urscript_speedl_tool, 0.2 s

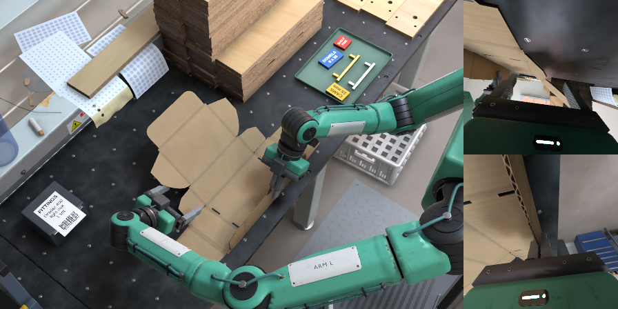R 86 1405 788, -29 86 -43, 78 -5 -62, 3. L -157 1392 761, 56 50 66, -77 0 64, 100. Base. Camera 2308, -2 84 54, 100 2 0

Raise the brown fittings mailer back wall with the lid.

speedl(in_tool([0.000, 0.000, 0.000, 0.00, 0.00, 0.00]), a=5) # right
rq_move(254) # right
speedl(in_tool([-0.068, -0.082, -0.038, 0.32, -0.10, 0.17]), a=5) # left
rq_move(23) # left
set_base([0.000, 0.000, 0.00])
